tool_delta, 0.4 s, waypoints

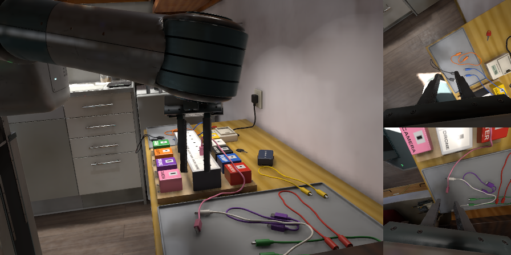R -8 260 614, -4 91 -41, 98 -4 -17, 40. L -180 187 1343, -1 100 0, 98 1 -18, 46. Base. Camera 400, -2 26 96, 100 6 0

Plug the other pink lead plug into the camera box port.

R513497589488461515505 L500500500 B500500500
